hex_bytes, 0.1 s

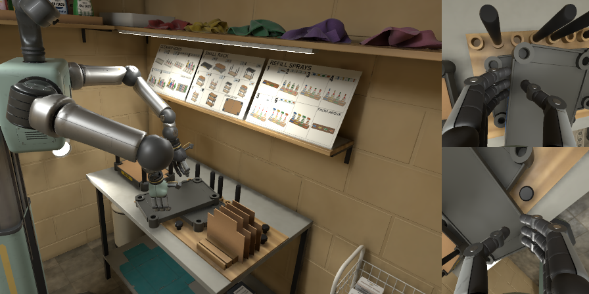R -200 709 1087, 14 95 29, 0 30 -95, 18, tips 0 -19 145, 23 16 147, 0 17 146, -23 17 147. L -142 699 1370, 31 95 7, 56 -12 -82, 17, tips 0 18 145, 23 -17 147, 0 -17 147, -23 -17 147. Base. Camera 1619, 2 37 93, 100 -6 0

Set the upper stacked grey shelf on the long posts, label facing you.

7618818117EC8118C6DA58008008008008008008008008008008008008D67F28427F281A8E6DD1800800800800800800800800800800800800800800800
